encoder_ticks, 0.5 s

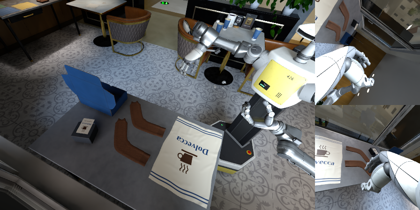R joints 61 77 -28 107 -105 89 -140, 584 -312 374, 0 0 -100, 100 0 0, 44, tips 14 21 134, 25 81 135, 6 81 135, -11 82 131. L joints 32 54 -26 120 -91 2 -39, 561 97 484, 18 -57 80, -69 50 52, 45, tips 14 -20 134, 25 -81 136, 6 -81 135, -11 -82 131. Torso joints 709. Base. Camera 1164 236 947, -37 -54 -76, -87 50 6
2738,2924,1734,3270,851,3066,456,44,14,21,134,25,81,135,6,81,135,-11,82,131,2417,2658,1749,3411,1014,2068,1601,45,14,-20,134,25,-81,136,6,-81,135,-11,-82,131,709,0,0,2048

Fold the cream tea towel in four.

2739,2924,1734,3270,851,3067,456,44,14,20,135,25,81,135,6,81,135,-11,81,131,2312,2439,1695,3398,1194,1575,1953,45,13,-21,134,25,-81,135,6,-81,135,-11,-82,131,708,0,0,2048
